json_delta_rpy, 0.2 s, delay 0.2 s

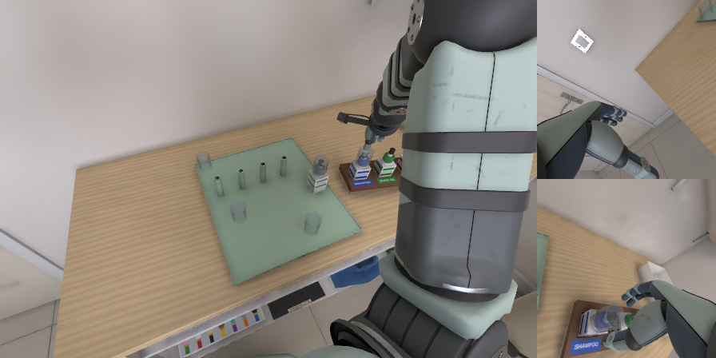R 406 -550 152, 2 1 -100, 47 -88 0, 56, tips 12 4 105, 20 73 106, 5 73 106, -9 34 52. L 457 325 204, 0 0 -100, -100 0 0, 81, tips 13 10 103, 18 -89 104, 3 -89 105, -11 -90 102. Base. Head -33 48. Camera 120 -45 600, 56 -36 -75, -54 -84 0

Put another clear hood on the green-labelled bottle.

{"right": {"position": {"x": -13.6, "y": 50.7, "z": 2.2}, "rotation": {"roll": 0.0, "pitch": -0.1, "yaw": -8.0}, "thumb": {"thumb_x": 0.0, "thumb_y": 1.0, "thumb_z": 0.0}}, "left": {"position": {"x": 0.2, "y": 0.5, "z": -0.2}}}
